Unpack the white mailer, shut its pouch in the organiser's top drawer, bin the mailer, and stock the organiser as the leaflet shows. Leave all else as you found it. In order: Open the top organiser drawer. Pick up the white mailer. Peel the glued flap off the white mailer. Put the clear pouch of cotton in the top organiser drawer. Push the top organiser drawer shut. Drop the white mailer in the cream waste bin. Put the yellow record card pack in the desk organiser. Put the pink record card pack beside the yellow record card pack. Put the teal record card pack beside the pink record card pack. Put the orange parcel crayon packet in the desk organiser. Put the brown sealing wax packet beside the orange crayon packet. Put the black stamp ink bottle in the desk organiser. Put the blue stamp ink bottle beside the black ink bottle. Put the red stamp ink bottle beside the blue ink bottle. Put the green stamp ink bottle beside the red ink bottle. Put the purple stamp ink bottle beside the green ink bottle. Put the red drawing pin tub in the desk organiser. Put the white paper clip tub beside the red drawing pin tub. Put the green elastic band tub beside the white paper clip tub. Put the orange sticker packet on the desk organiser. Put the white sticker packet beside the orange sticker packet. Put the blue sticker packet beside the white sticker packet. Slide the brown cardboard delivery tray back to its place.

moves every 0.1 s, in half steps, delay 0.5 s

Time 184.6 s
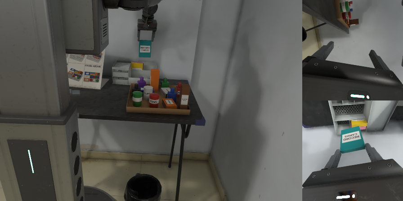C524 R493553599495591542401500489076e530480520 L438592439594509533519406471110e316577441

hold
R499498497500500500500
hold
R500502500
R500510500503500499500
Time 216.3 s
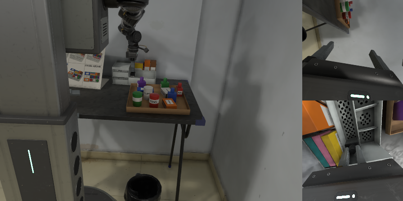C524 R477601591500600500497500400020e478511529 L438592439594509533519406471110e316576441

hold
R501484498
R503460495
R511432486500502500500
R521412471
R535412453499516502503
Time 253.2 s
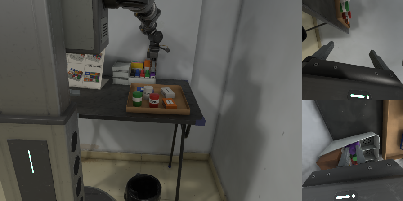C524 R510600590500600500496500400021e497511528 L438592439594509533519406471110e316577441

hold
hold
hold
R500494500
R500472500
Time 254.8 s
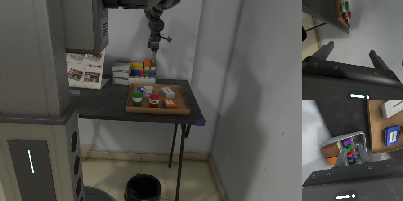C524 R510581580500600500498500400037e522490524 L438592439594509533519406471110e316577441

R500522379497492501500
R498520382499490502504
R499520383499490502500
R499518383497492501505
R501518384497492501500
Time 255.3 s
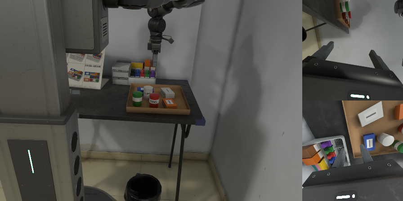C524 R510581553500600501507501400045e545488510 L438592439594509533519406471110e316576441

R499520383497490501506e530518460
R500520386499490502500e528514461
R499520390500490500500
R501520410500492500500
R502522435
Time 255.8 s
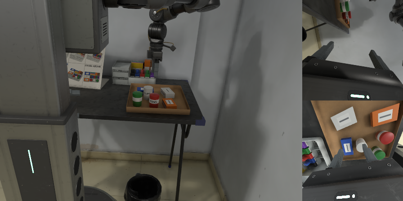C524 R510585525500600501514501401059e558491498 L438592439594509533519406471110e316576441

R501514465
R500506486
hold
hold
hold
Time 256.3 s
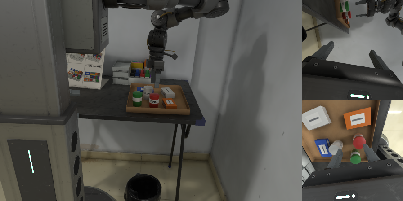C524 R510590498500600501522501403065e565495489 L438592439594509533519406471110e316576441

hold
R499500502
hold
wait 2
R500520500
R503542499
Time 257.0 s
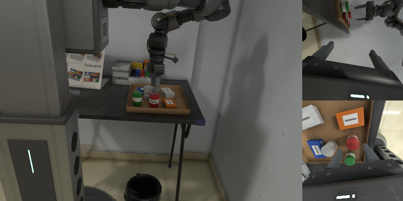C524 R510592493500600501523501403065e565497488 L438592439594509533519406471110e316576441

R503552499498500499500
R503548499
R500530500
R500512500
hold
R500498500500500500497
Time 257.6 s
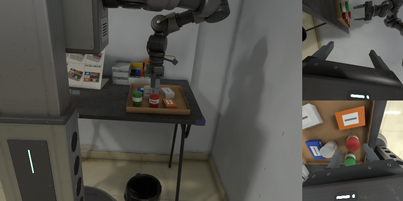C524 R510596494500600500523500403065e565500488 L438592439594509533519406471110e316576441

hold
hold
R500500500500500500497
hold
R500500500500500500497
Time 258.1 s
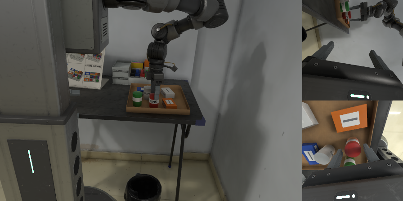C524 R511602494500600500523500403065e564504488 L438592439594509533519406471110e316576441

hold
R500500500500500500497
hold
R500500500500500500497
hold
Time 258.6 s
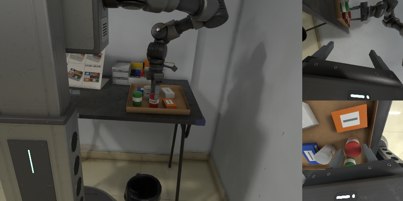C524 R511602494500600500523500403059e564504488 L438592439594509533519406471110e316576441

R500500500500500500497
hold
hold
R500494500500500500497
R499472502
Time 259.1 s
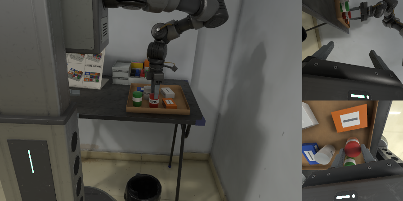C524 R511602494500600500523500403050e564504488 L438592439594509533519406471110e316576441

R497446508
R489420524e499444516
R483406544500502500500e490432527
R474416569500506500500
R467436588500510500500
R462460604500512500500
R460476610500510500500
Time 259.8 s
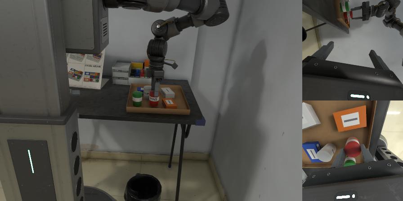C524 R511597494500600500523500403048e565501488 L438592439594509533519406471110e316576441

R459488612500510500500e438482562
R459490612500510500500
R459492612500510500500
R459490612500510500500
R459492612502510501500e419476555
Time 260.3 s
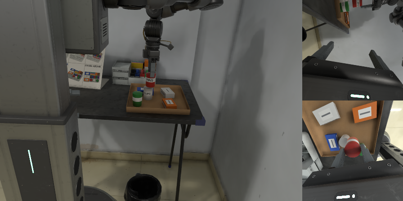C524 R504580511500600500517500401048e558488498 L438592439594509533519406471110e316576441

R461492613503510499500e416474553
R460492614503510499500e416484548
R459494612502512501500e410504547
R460506610500512500500e401514546
R464518603501510498500e399522542
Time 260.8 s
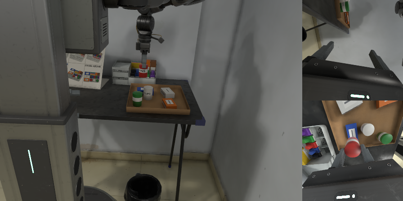C524 R494577539500600499509499400048e543485512 L438592439594509533519406471110e316576441

R473536575e416532531
R483542544503502499500
R494532517
hold
hold
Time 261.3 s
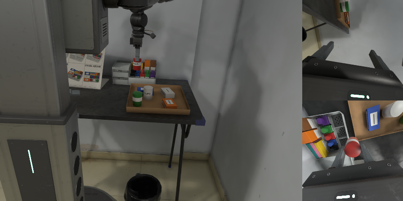C524 R484576566499600499499499400048e521483524 L438592439594509533519406471110e316576441

R501500498
hold
hold
R500514496507500500500
R501530491516500498500
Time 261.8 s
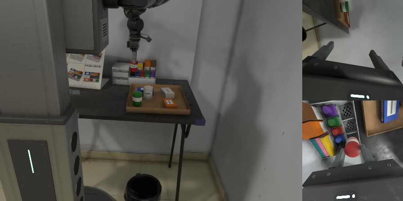C524 R480583577500600500497500400048e508489529 L438592439594509533519406471110e316577441

R498542489518500498500
R494542494517500499500
R495544497
R498542499
R499542502493500500500
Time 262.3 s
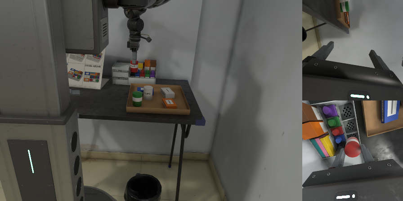C524 R480584577500600501497501400048e509489528 L438592439594509533519406471110e316577441

R501536506486500500500
R501532506483500501500
R501524506484500502500
R501518503490500501500
hold
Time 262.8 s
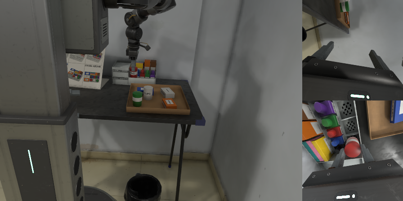C524 R479594575501599512497512401048e514496527 L438592439594509533519406471110e316577441

R501504498
hold
hold
hold
R500500500500500500507
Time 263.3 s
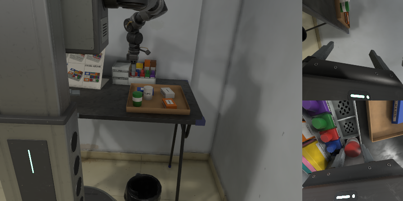C524 R479602577500600500497500400048e504502529 L438592439594509533519406471110e316577441

hold
hold
hold
R500488500
R502464497
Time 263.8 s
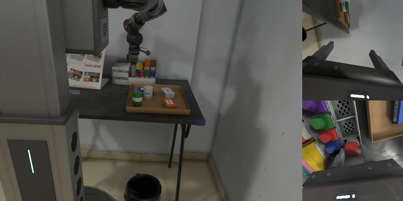C524 R480602576500600500497500400048e504502529 L438592439594509533519406471110e316577441

R507438485
R514422464e559436493
R523426439500494500503
R533446419498488499500
R539470406497486501504
R541490400497486501500
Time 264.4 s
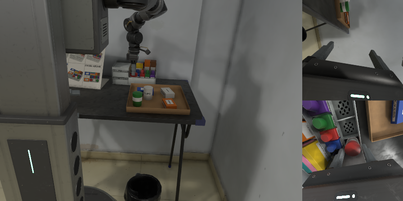C524 R480600576500600500497500400055e505501529 L438592439594509533519406471110e316577441

R542500394499486502500
R541506393499486502500e575498453
R542508394499486502504e568496454
R540508397498486499500
R540512397498484499500
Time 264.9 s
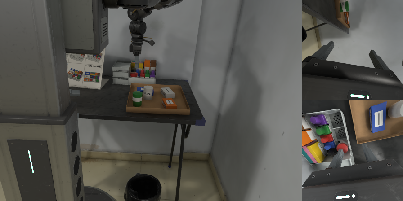C524 R486585562501600500503500400059e524488523 L438592439594509533519406471110e316576441

R538518401497484501500
R534524415499488502500
R525530440
R514526466
R506514487
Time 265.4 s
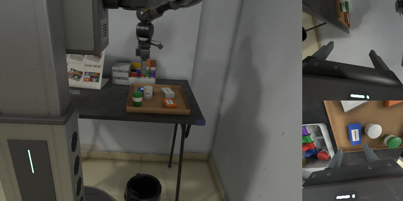C524 R496586536500600501515501401063e543487512 L438592439594509533519406471110e316577441

R499504497
hold
hold
R500520500
R499540502
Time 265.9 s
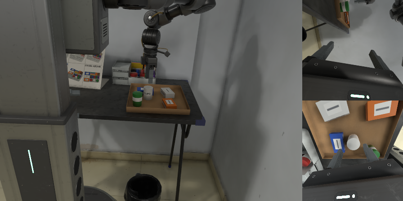C524 R503592518500600500523500403063e553492503 L438592439594509533519406471110e316577441

R500552500
R499546502
R500530500e491514506
hold
hold
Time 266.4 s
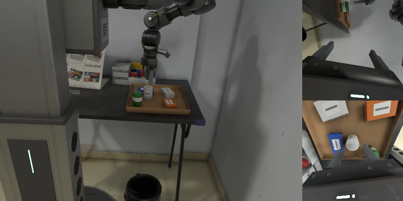C524 R503593518500600500523500403063e553493503 L438592439594509533519406471110e316577441

R500498500500500500497
hold
hold
R500500500500500500497
hold
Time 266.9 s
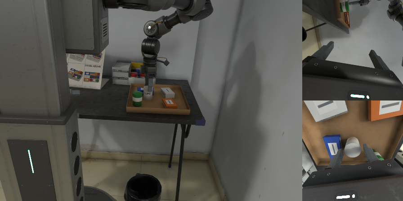C524 R503602518500600500523500403063e552498504 L438592439594509533519406471110e316577441

R500500500500500500497
hold
R500500500500500500497
hold
R500500500500500500497
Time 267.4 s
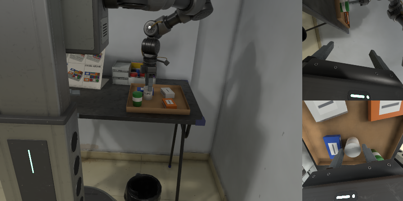C524 R503602518500600500523500403057e552498504 L438592439594509533519406471110e316577441

hold
R500500500500500500497
hold
hold
R500496500
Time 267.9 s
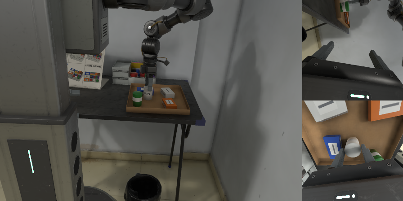C524 R503602518500600500523500403051e552498504 L438592439594509533519406471110e316577441

R498472503
R498442511
R493416529
R492410549500502500500
R485422578500510500500
R485444600498516499500e461458534
R481472614498518499500e446474546
R481488621501516498500e437488550
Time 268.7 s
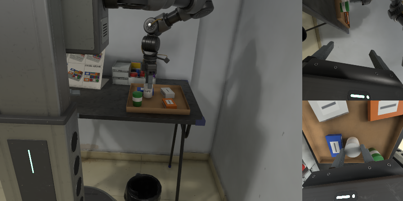C524 R503597519500600500523500403048e552495504 L438592439594509533519406471110e316577441

R480498620501516498500e431502551
R480502620501516498500e424506551
R480502620500518500500e414510552
R480506616502520501500e408514547
R484508595
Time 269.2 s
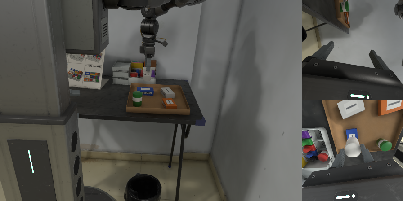C524 R500581538500600499514499401048e546484510 L438592439594509533519406471110e316577441

R490514567
R496508536
R500504514
R502502501
R500502500501500498500
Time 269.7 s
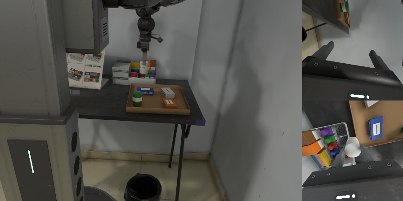C524 R495581567500600499499499400048e526486522 L438592439594509533519406471110e316576441

hold
hold
R500516496508500498500
R501530491516502498500
R502542489519502500500
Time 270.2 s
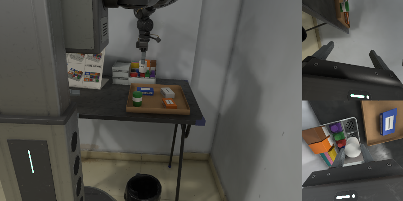C524 R493583577500600500497500400048e517488526 L438592439594509533519406471110e316576441

R502542494516500501500
R499544497510500499500
R497544501
R499540502493500500500
R501538503486500500500
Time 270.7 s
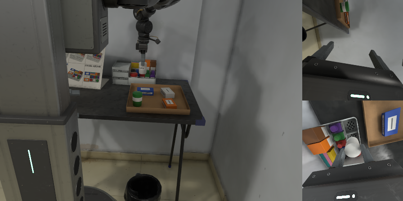C524 R493586576501600505497505400048e520490525 L437592439594509533519406471110e316576441

R501532506483500501500
R500524507484500502500
R500516504490500501500
R500508500
R501504498
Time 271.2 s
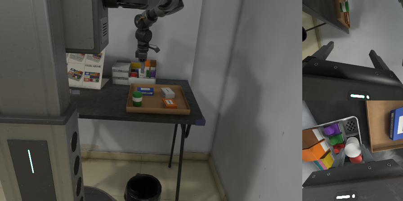C524 R493596575501599511496511401048e522497524 L438592439594509533519406471110e316576441

hold
hold
hold
R500500500500500500507
hold
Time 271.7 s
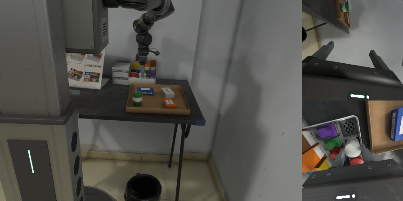C524 R493602576501600500497500400048e513502527 L438592439594509533519406471110e316576441

hold
hold
R499486497
R500460496
R500432486
R498412466
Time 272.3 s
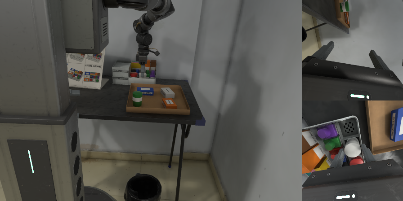C524 R493602576500600500496500400055e513502527 L438592439594509533519406471110e316576441

R495416437500496500503e566432476 Le500502500
R495436411500490500500e574446467
R496468392497486501500e573468464
R495492382497488501500e566488464
R494508380497488501500e557498468
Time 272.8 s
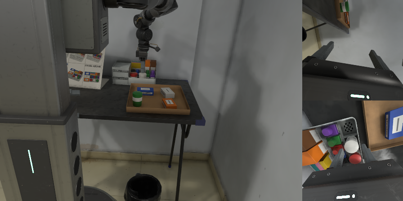C524 R493593574501600501496501400055e516497526 L438592439594509533519406471110e316576441

R494516380497488501500
R494518380497488501503
R496518381500490500500
R495516382500490500505
R493516381497488501500e518516488
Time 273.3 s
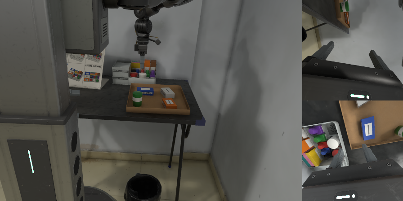C524 R492583551501600501504501400058e533486518 L438592439594509533519406471110e316577441

R494516384497486501500e507518493
R493518386497486501500e503522499
R494520399499490502500
R497520424500494500500
R498516451
